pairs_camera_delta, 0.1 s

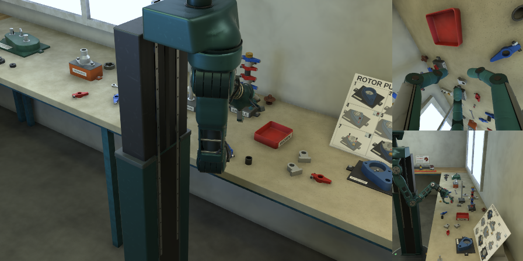R 176 -77 1774, 14 40 90, -94 35 -1, 46, tips 0 -32 152, 27 15 153, -27 16 153. Base. Camera 1037, 2 -85 -53

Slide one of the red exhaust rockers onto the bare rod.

position x=-1 y=+0 z=+0 rotation rx=+0.0 ry=+0.0 rz=+0.0 grip=+1 thumb thumb_x=+0 thumb_y=+0 thumb_z=-1 index index_x=+0 index_y=+0 index_z=+0 middle middle_x=+0 middle_y=+0 middle_z=+0 | base forward=-60 left=+0 turn_left=-0.2
